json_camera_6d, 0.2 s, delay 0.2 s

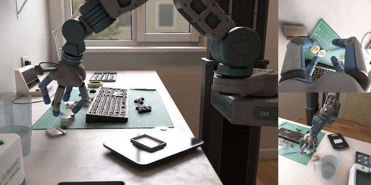R -249 37 956, -30 82 48, 11 -47 87, 70, tips 0 -45 157, 45 0 158, 0 44 158, -45 0 158. Camera 312, 0 -98 -22
{"arm": {"position": [-0.249, 0.037, 0.956], "rotation": [-0.946, -0.319, -0.050, 0.114, -0.474, 0.873], "gripper": 0.070, "thumb": [0.000, -0.045, 0.157], "index": [0.045, 0.000, 0.158], "middle": [0.000, 0.044, 0.158], "ring": [-0.045, 0.000, 0.158]}}

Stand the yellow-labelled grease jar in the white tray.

{"arm": {"position": [-0.247, 0.046, 0.958], "rotation": [-0.945, -0.322, -0.051, 0.114, -0.473, 0.873], "gripper": 0.070, "thumb": [0.000, -0.044, 0.157], "index": [0.045, 0.000, 0.158], "middle": [0.000, 0.044, 0.158], "ring": [-0.045, 0.000, 0.157]}}
